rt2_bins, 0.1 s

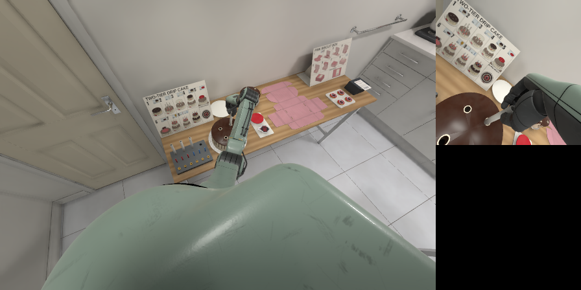R 498 -568 1005, -1 -5 -100, 94 -34 0, 7, tips 20 41 148, 30 66 150, 8 69 150, -14 50 73. Base. Head -44 60. Camera 78 -47 1751, 36 -34 -87, -69 -72 0

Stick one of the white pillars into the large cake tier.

0 128 128 126 128 128 128 255 128 128 128 128 128 128 128 128 128 128 128 128 128 128 128 128 128
